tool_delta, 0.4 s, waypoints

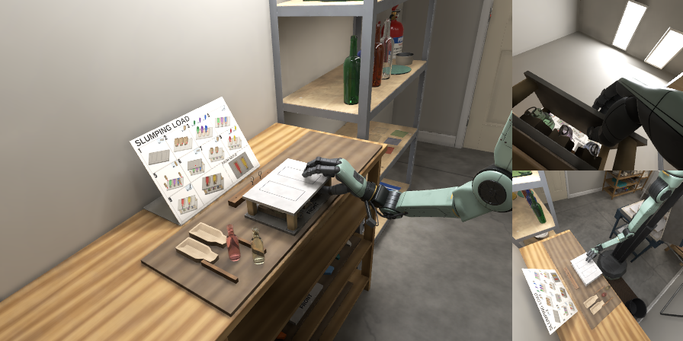R 110 603 956, -93 18 33, -19 -98 1, 32, tips 19 30 148, 31 81 150, 8 81 150, -14 49 80. Base. Camera 697, -5 50 86, 100 10 0

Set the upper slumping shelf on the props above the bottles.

R504497475500500500501t500500501i500500500r500499501 B500500500
